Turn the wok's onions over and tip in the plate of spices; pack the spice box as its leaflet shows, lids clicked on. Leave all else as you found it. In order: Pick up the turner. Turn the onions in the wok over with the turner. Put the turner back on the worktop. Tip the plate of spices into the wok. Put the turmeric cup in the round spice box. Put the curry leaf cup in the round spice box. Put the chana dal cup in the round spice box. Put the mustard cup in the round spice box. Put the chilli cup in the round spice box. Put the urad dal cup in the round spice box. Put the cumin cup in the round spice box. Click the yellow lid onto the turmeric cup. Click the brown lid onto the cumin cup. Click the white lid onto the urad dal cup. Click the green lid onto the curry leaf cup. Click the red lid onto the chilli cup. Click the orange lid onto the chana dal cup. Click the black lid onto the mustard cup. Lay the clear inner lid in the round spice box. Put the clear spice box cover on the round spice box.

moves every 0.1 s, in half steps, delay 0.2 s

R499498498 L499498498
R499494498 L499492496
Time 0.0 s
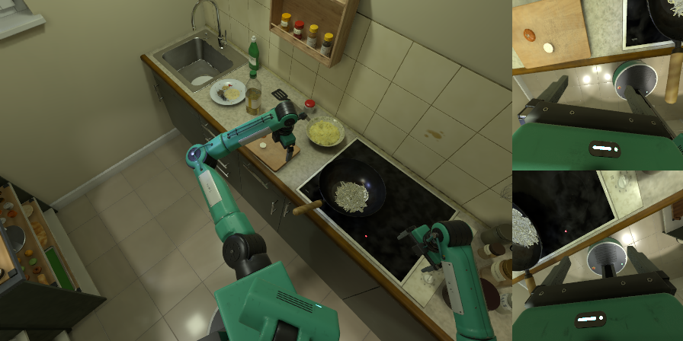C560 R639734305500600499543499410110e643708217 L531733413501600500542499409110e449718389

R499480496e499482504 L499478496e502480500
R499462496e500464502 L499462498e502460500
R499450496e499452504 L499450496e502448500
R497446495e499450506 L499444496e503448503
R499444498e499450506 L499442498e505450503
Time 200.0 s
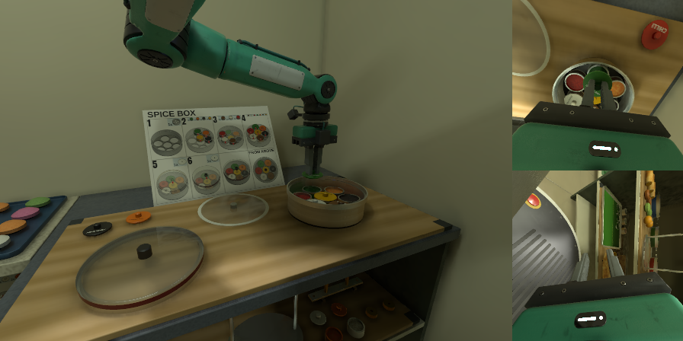C518 R541655268431555547464417543034e629547234 L537555407500600500593500538012e458474366

hold
L504510497
L504524499
L504538499
L502544498
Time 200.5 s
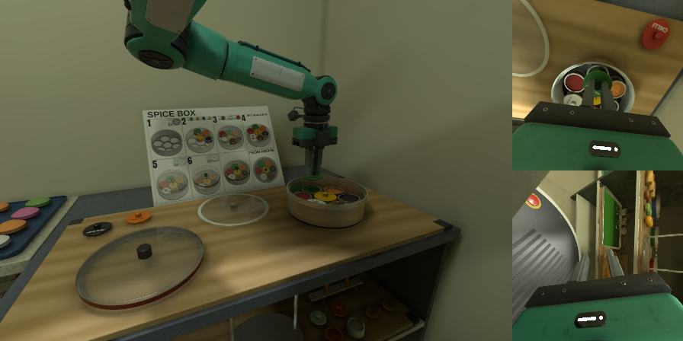C518 R541655268431555547464417543034e629547234 L538556407501600500593500538012e459475366

L502538498
L502526498
L502520498
L502520498
L502520498
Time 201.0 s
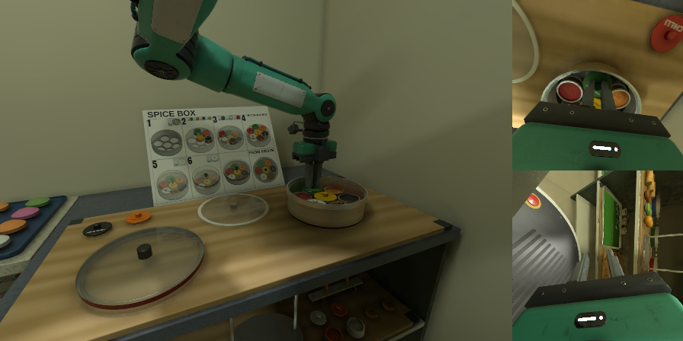C518 R541655268431555547464417543034e629547234 L538566407500600500593500538012e461479366

hold
hold
L502520498500500500515
hold
hold
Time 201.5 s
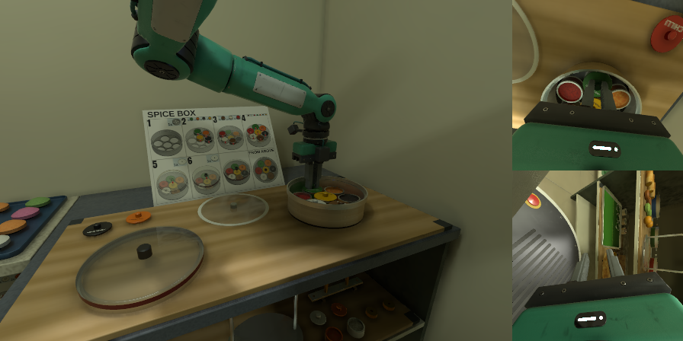C518 R541655268431555547464417542034e629547234 L538566407500600500592500538012e461480366

hold
L497510496
L497494496
L500466502
L508430513e497466510
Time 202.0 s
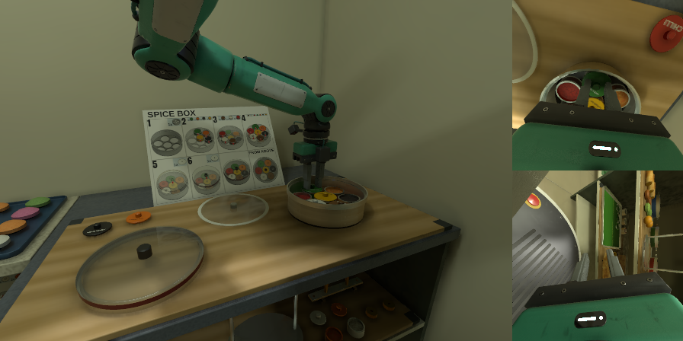C518 R541655268431555547464417543034e629547234 L538566407500600500592500538026e462480366

L519426536
L536454568
L545484591
L548498600
L545514593
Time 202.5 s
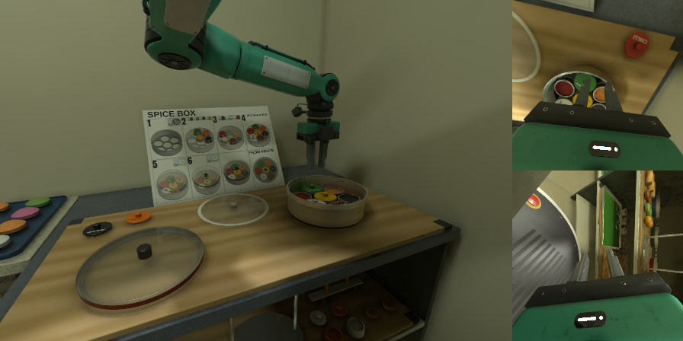C518 R541655268431555547464417543034e629546234 L543554418501600500593499538027e465475370

L539540579e596518525
L530550558
L519542538
L509528519
hold
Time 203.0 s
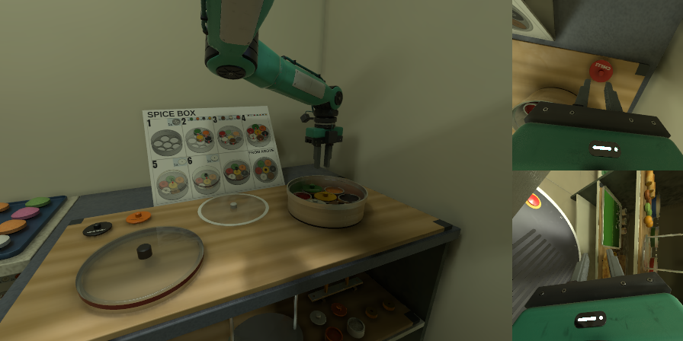C518 R541655268431555547464417543034e629546234 L553562440501600499592500538027e489479377

hold
hold
hold
hold
hold
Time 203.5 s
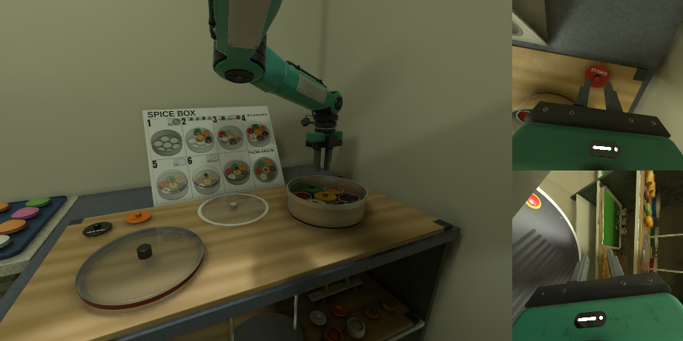C518 R541655268431555547464417543034e628546234 L553565442501600500592499538027e493481377

hold
L501508496
L501518496
L501528496
L502532498
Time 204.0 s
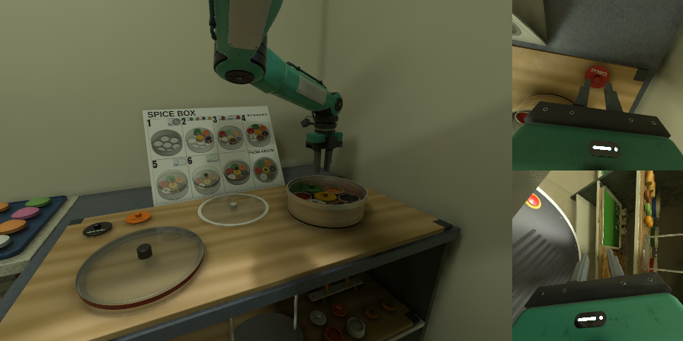C518 R541655268431555547464417543034e628546234 L553565441501600500592499538027e493481377

L502530498
L500522498
L500510498
hold
hold
